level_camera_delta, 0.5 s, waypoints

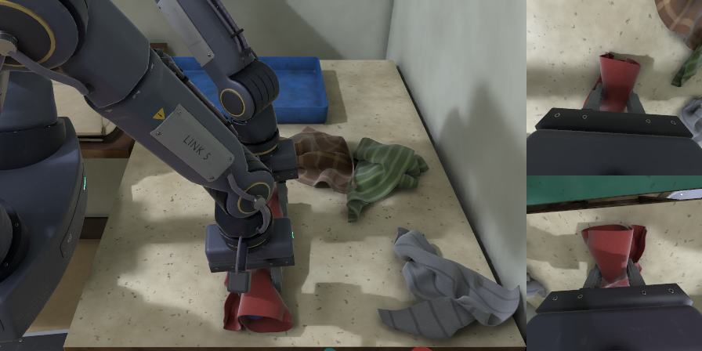R -6 586 538, 11 98 18, -99 12 -1, 41. L 9 577 694, 13 99 1, 99 -13 4, 39. Base. Camera 611, 0 59 81, 100 0 0

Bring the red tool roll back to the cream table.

R500500500500501500494 L500500500500500500494 B500500500
